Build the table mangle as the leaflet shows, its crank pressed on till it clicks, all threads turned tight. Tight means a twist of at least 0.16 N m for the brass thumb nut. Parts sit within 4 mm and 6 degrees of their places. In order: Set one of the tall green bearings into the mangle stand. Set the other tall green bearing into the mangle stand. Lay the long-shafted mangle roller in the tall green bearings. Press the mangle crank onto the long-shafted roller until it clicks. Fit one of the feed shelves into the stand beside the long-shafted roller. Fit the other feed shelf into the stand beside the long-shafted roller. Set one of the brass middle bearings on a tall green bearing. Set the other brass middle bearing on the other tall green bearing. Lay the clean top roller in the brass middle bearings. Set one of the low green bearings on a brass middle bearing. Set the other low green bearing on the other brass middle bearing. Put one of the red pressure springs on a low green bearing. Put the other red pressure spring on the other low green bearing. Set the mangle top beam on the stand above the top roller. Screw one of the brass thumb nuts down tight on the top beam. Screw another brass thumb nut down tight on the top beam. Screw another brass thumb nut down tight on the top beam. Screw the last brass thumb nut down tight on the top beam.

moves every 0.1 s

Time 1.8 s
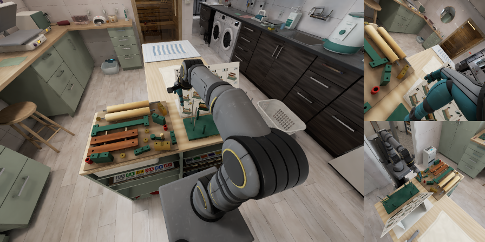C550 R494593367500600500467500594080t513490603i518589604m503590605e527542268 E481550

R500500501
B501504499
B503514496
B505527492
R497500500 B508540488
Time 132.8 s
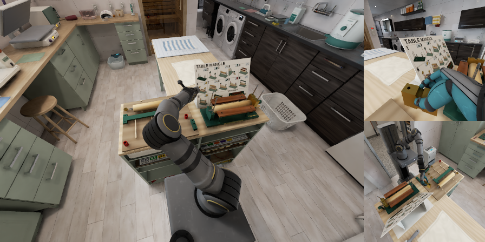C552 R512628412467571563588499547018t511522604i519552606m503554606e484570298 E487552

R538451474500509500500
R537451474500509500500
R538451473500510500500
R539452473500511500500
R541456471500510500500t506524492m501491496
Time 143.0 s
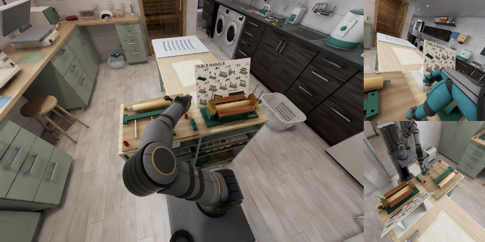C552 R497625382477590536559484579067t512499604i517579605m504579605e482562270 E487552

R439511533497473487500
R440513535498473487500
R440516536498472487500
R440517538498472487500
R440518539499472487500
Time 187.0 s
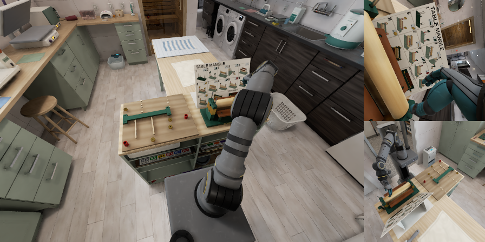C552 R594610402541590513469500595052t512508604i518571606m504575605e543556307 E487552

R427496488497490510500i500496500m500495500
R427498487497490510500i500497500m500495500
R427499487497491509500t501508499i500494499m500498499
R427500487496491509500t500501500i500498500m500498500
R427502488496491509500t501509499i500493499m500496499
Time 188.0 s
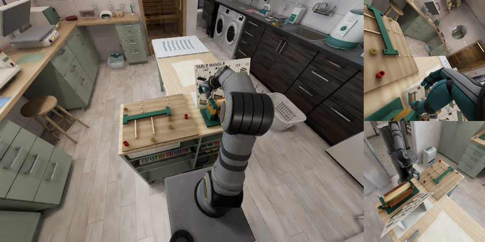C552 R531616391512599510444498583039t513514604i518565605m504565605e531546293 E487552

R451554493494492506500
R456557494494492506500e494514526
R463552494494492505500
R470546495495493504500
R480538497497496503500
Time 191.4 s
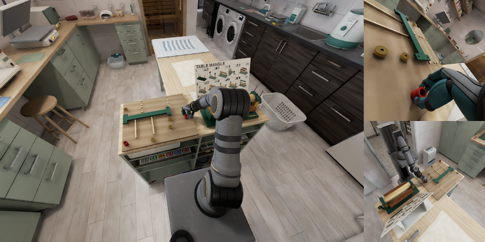C552 R505658387500600501431500573018t513523604i518555605m504552605e531558312 E487552

R502486500i499495499m500498500
R506472500500499500500t501508498i499494498m500497499
R517459501500494500500t501509498i499493498
R530454502500488500500
R540450503500484500500t502510498
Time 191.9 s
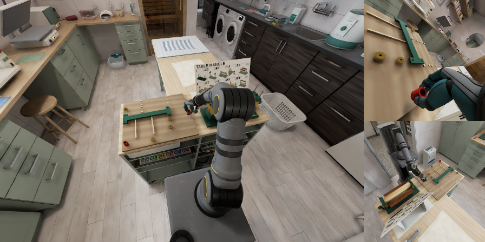C552 R511645387500600501427499568017t512524604i518554605m504552605e532554307 E487552

R543450502499482500500t502512497i500492498m500497499
R544449502499482500500t502513497i500491498
R544450502500481500500t501513496i500491497m500496498
R546452502500481500500
R547457502500482500500
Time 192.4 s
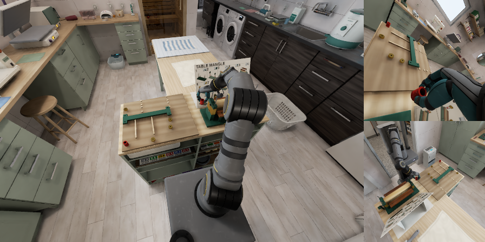C552 R531622388500600501410500544016t513525604i518554605m503552605e538554306 E487552

R543473502499486500500
R537491502499489500500
R523503501
R511505501500497500500
R502503500
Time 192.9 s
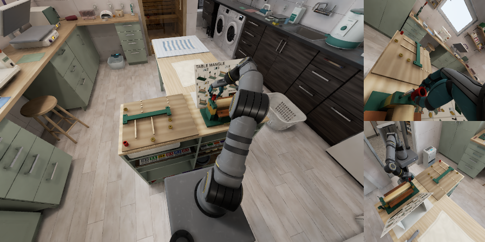C552 R545616389500600500404500529016t513524604i518554605m503552604e544560311 E487552

hold
hold
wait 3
R499500500
hold
hold
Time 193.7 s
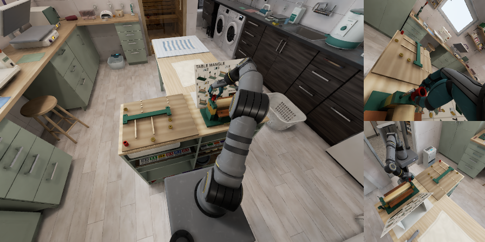C552 R545617389500600501404500529016t513524604i518554605m503552604e544560311 E487552

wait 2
R501502501499500501500
R501504502498500502500
R501506503497500503500
R501505503498500503500
R501506501
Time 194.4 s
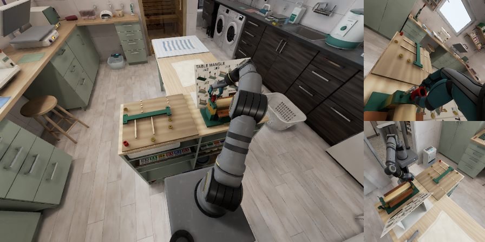C552 R545619389497600498404498529016t513524604i518554605m503552604e546562313 E487552

R500505500
R500506500
R500505500
R500506500
R500505500t503513496i499491497m500497499
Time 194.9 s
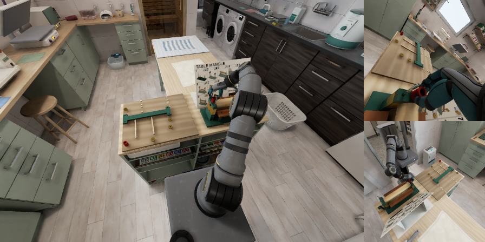C552 R545621389496600498404497529016t513524604i518554605m503552604e546563314 E487552

R500504500
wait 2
Rt501509497i499492498m500498499
Rt500503500i500497500m500499500
Rt500499500i500501500m500501500
Rt500499500
Rt500498500i500502500m500502500
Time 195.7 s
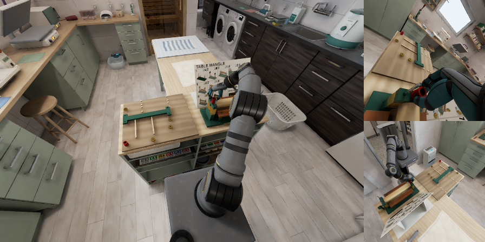C552 R545622389496600498404497529019t513523604i518556605m503553605e546563314 E487552

Rt500498500i500502500m500503500
Rt500494500i500506500m500507500
Rt500491500i500509500m500511500
hold
Rt499495500
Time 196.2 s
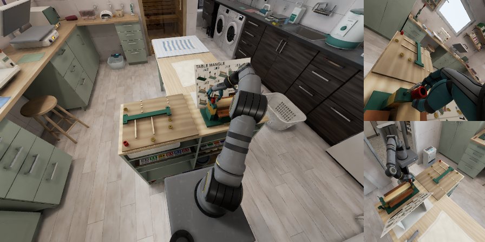C552 R545622389496600498404497529035t513515604i518564605m503563605e546563314 E487552

hold
hold
R499497501
R499485501
R494472500500501500500
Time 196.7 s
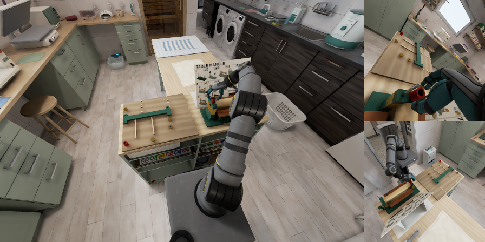C552 R545621389496600498404497529039t513513604i518566605m503565605e546563314 E487552

R475469500500506500500
R453475500500512500500
R435487499500516500500
R428497496500517500500
R427507489500518499500
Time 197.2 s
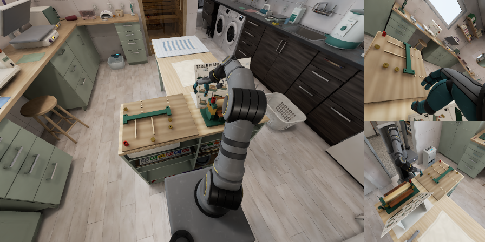C552 R524612389496600498411497545039t513513604i518566605m503565605e537553305 E487552

R429513482500518499500
R432518475500520499500
R435521470500521500500
R437524467500521500500
R438525466500520499500
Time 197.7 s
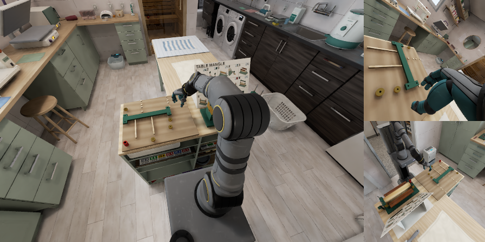C552 R490621376497600499432499573039t513513604i518566605m503565605e527545290 E487552

R440524467500519499500
R442523468500518499500
R443523468500518500500
R442523468500518500500
R440524467500518500500m500501501e456508488
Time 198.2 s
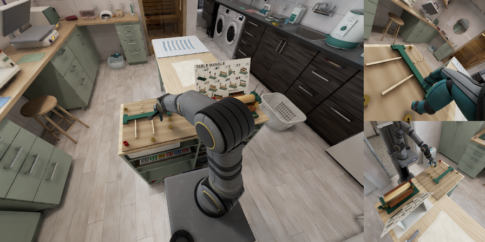C552 R463633361499600499456500590039t513513604i518566605m503565605e517544284 E487552

R438524466500518500500e447513482
R437523465501519500500e442518477
R437523465501519500500
R436524465501520500500
R437525465500520500500
